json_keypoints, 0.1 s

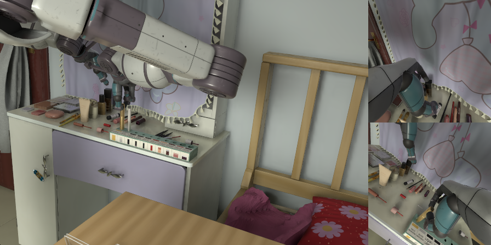R 627 -14 116, 5 2 -100, 98 20 6, 3, tips 25 40 133, 28 72 135, 9 56 79. L 739 184 184, 43 -30 -85, -70 -70 -11, 44, tips 21 -14 150, 21 -102 152, 9 -55 93. Base. Camera -440 -879 551, 82 46 -33, 51 -86 8
{"right": {"points": [620.9, -15.7, 235.5, 616.0, -16.1, 115.0, 638.9, -11.4, 116.3], "thumb": [24.9, 40.2, 132.8], "index": [27.7, 72.1, 135.2], "middle": [9.0, 56.0, 78.8]}, "left": {"points": [687.5, 219.9, 286.8, 716.7, 161.9, 180.9, 761.7, 207.1, 188.0], "thumb": [21.2, -13.6, 149.9], "index": [20.9, -101.9, 151.5], "middle": [8.8, -54.6, 92.9]}, "base": [0.0, 0.0, 0.000]}

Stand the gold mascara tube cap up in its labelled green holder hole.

{"right": {"points": [620.8, -15.8, 233.5, 617.7, -15.8, 113.1, 637.2, -11.7, 114.3], "thumb": [25.7, 48.1, 129.8], "index": [28.3, 64.5, 131.7], "middle": [9.0, 56.1, 78.8]}, "left": {"points": [687.5, 219.9, 286.8, 716.8, 162.0, 180.9, 761.6, 206.9, 188.0], "thumb": [21.2, -13.3, 149.9], "index": [21.0, -101.3, 150.7], "middle": [8.8, -54.6, 92.3]}, "base": [0.1, 0.0, 0.000]}
